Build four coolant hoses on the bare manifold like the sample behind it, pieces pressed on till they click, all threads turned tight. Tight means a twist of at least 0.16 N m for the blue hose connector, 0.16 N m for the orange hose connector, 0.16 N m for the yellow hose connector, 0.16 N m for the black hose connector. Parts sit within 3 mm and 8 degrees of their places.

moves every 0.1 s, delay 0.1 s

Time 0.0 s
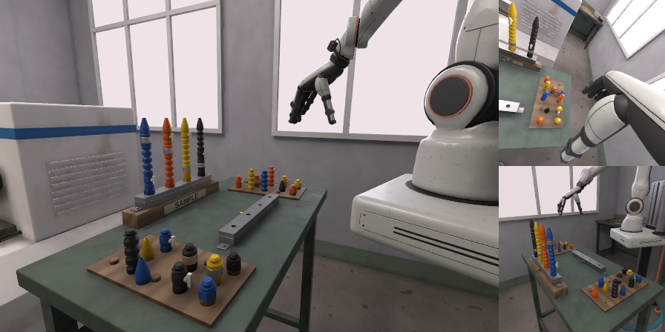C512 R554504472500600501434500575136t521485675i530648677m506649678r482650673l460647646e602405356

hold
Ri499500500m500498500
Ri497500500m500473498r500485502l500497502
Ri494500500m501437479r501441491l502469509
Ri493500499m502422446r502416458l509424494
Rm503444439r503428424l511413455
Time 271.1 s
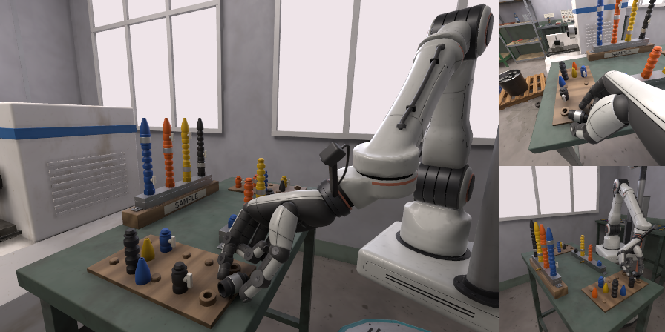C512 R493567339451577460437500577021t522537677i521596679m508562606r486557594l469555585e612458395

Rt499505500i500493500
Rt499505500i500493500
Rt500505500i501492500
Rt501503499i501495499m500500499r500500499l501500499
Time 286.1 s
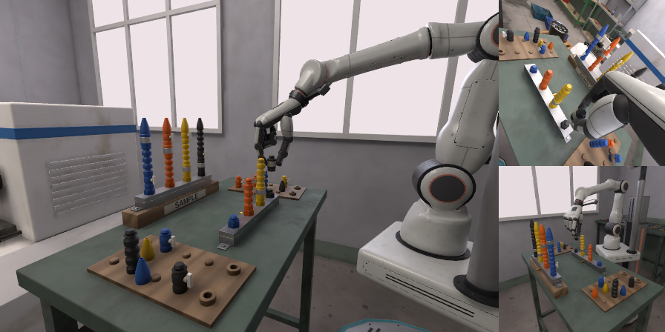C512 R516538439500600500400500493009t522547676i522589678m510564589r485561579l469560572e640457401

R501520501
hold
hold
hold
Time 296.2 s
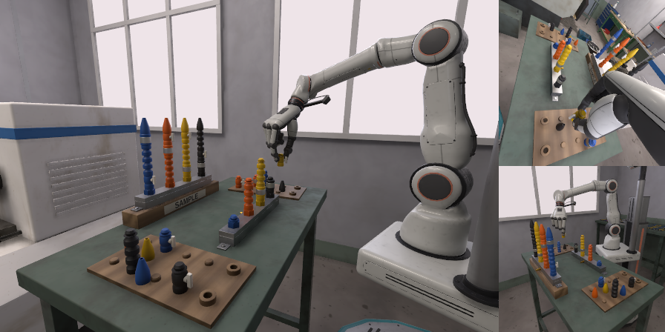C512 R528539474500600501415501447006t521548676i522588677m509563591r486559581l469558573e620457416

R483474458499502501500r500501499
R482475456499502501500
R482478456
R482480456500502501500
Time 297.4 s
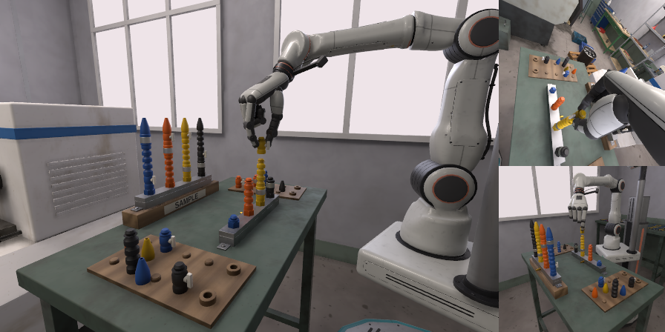C512 R507519421500600501411501454006t521548676i522588677m509564589r486561580l469559572e631456406

hold
hold
hold
hold
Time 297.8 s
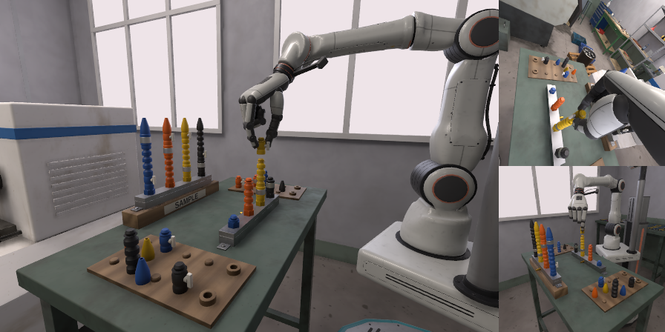C512 R507520421499600500411500454006t521548676i522588677m509564589r486561580l469559572e631456406

R501500501
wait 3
R502504500500498500500
R502508500500496500500
R501509501
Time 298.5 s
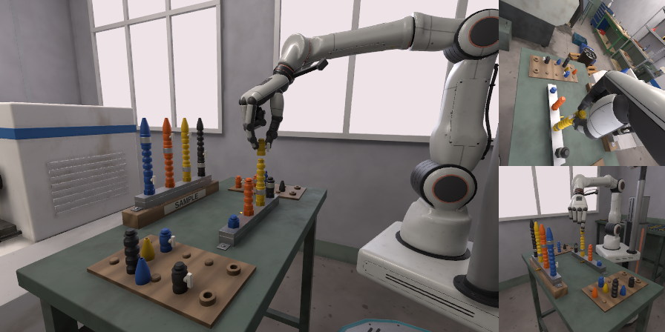C512 R507521421500600501412500452006t521548676i522588677m509564589r486561580l469559572e631456406

R501508501
R501508500
R501508500
R501507500
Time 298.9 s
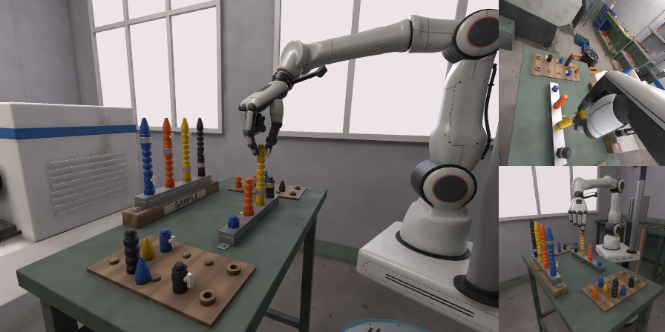C512 R507525421500600500413500451006t521548676i522588677m509564589r486561580l469559572e630456407

R502509500
R501512500
R501514501
hold
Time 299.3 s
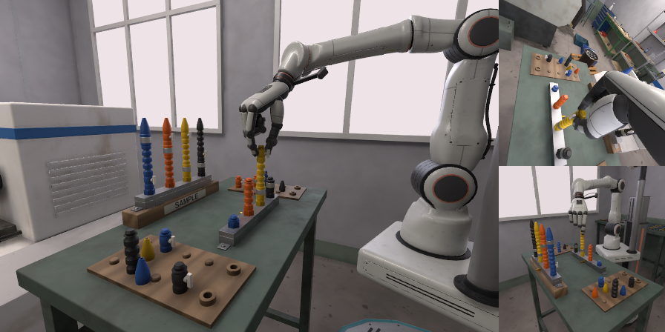C512 R507525421499600500413499451006t520548676i522587677m509564589r486561580l469559572e631456406

hold
R501507501
R501502501
R501499501
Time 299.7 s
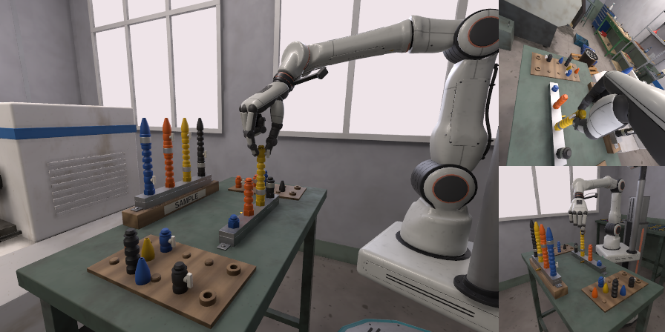C512 R507525421499600501413499451006t521549676i522588677m509564589r486561580l469559572e631456406

R501497500
R501497500
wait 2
Rt502514496i502487496
R501498501t500501500i500499500
R501499501t500499500i500501500
R501498500t500499500i500501500
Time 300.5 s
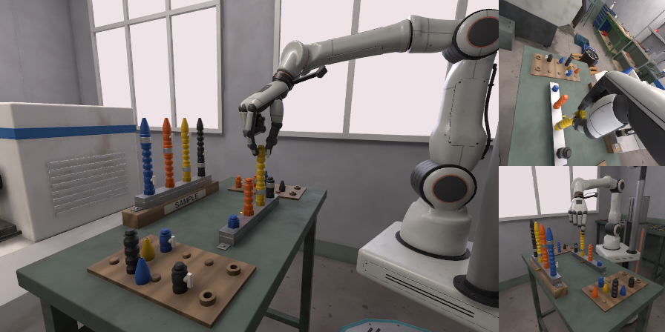C512 R507525421500600500413500451007t521548676i522588677m509564589r486561580l469559572e631456407

R501486500t500498500i500502500
R501473502i500502500
R502470511500503500500t501491500i500507500m500499506r500499502l500500503
R502477522500505500500t501495500i500503500r500497509l500498505
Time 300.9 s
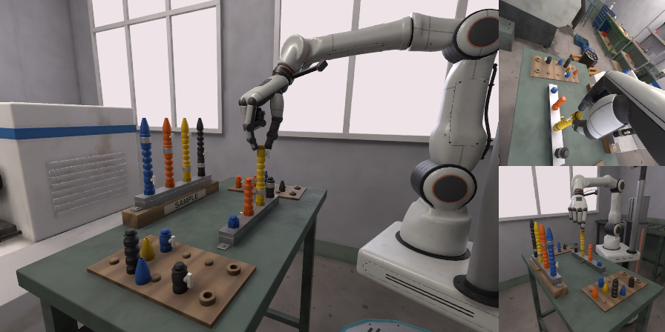C512 R507519422499600501413500451011t520545677i522591678m509564589r486561580l469559572e631456406

R501491537500508500500t501492500i500506500m500498511r500499507l501497509
R501506546500510499500i499502500m500500506r500499504
R501516550500510499500t500497500m500501506r500500503l500500504
R501520549500510500500m500500503l500500503
